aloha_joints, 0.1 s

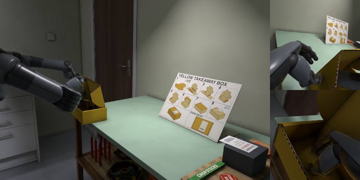R joints 52 31 -73 100 27 -64 61, 551 63 819, -1 -1 -100, 91 42 -2, 31, tips 17 22 123, 26 69 124, 6 71 124, -15 71 121. L joints 46 70 -53 94 132 -32 5, 619 161 936, -16 -80 -57, -98 21 -3, 38, tips 15 -22 123, 26 -77 125, 6 -77 125, -15 -77 121. Torso joints 632. Base. Camera 55 -1101 1261, 58 78 -23, 80 -60 2
[0.799, 1.226, -0.921, 1.645, 2.301, -0.555, 0.095, 0.40, 0.015, -0.022, 0.123, 0.026, -0.077, 0.125, 0.006, -0.077, 0.125, -0.015, -0.077, 0.121, 0.905, 0.533, -1.276, 1.743, 0.465, -1.126, 1.063, 0.32, 0.017, 0.022, 0.123, 0.026, 0.069, 0.124, 0.006, 0.071, 0.124, -0.015, 0.071, 0.121, 0.632, 0.000, 0.000, 0.000]

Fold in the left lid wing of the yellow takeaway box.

[0.803, 1.217, -0.925, 1.640, 2.301, -0.559, 0.099, 0.52, 0.019, -0.010, 0.125, 0.026, -0.076, 0.124, 0.006, -0.076, 0.125, -0.016, -0.077, 0.121, 0.902, 0.516, -1.290, 1.704, 0.490, -1.121, 1.052, 0.43, 0.016, 0.022, 0.123, 0.027, 0.085, 0.126, 0.006, 0.073, 0.126, -0.015, 0.071, 0.121, 0.631, 0.000, 0.000, 0.000]
